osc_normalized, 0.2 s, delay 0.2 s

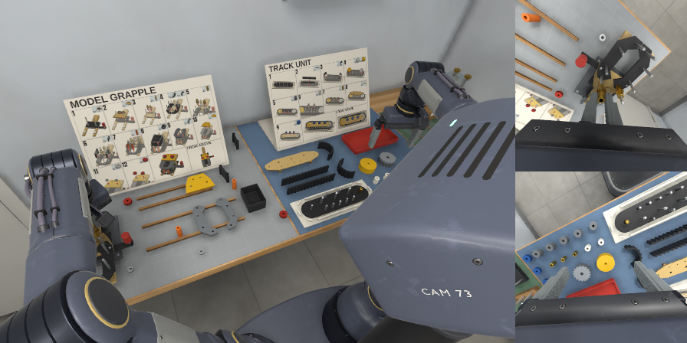R 410 -454 162, 0 0 -100, 34 94 0, 110. L 448 391 144, 18 10 -98, -50 87 0, 12. Base. Camera -43 204 749, 61 -29 -73, -39 -92 4

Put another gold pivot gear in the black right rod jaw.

[0.000, 0.000, 0.000, 0.000, 0.000, 0.000, -1.00, 0.000, 0.001, -0.103, 0.000, 0.000, 0.000, 1.00, 0.000, 0.000, 0.000]
